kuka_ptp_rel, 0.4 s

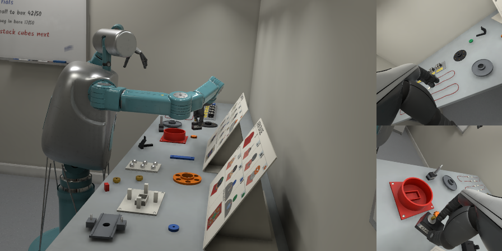R joints 102 24 -76 74 112 -78 -51, 569 -48 108, 0 -1 -100, -19 98 -1, 9, tips 15 30 124, 15 64 125, 7 44 66. L joints -61 78 138 113 105 -111 16, 311 482 313, 0 0 -100, -100 0 0, 96, tips 15 12 123, 21 -106 124, 4 -106 125. Torso joints 164. Base. Camera 77 -1732 533, 25 94 -24, 97 -24 7

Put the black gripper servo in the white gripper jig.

R: PTP_REL {A1 6.85, A2 12.72, A3 -7.32, A4 20.45, A5 -18.77, A6 14.22, A7 50.35}
R: GRIP(0.0)
R: SET_middle({middle_x 0.1, middle_y 0.6, middle_z -2.6})
L: PTP_REL {A1 -0.07, A2 -0.07, A3 -0.08, A4 -0.05, A5 -0.02, A6 0.12, A7 -0.11}
